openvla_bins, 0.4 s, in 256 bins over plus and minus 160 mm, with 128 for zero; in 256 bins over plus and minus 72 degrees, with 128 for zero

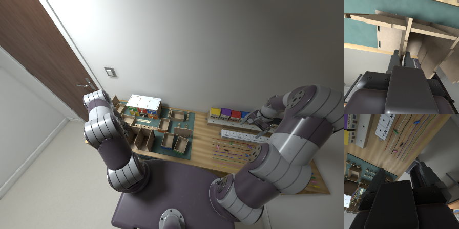R 461 87 679, 0 60 80, 53 68 -51, 94. L -359 156 910, 0 60 80, 98 16 -12, 18. Base. Camera 965, 0 -59 -81

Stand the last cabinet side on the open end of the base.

113 127 138 126 130 131 146 129 123 121 128 128 128 50 128 128 128
